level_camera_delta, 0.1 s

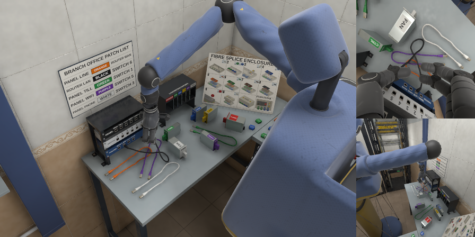R -115 1050 1027, -1 100 6, -19 6 -98, 18, tips 0 -22 159, 15 20 160, -15 19 160. Base. Camera 1205, 0 67 74, 100 -1 0

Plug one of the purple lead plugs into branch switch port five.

R500507481499469499499t500500500i500500500m500500500 B500500500
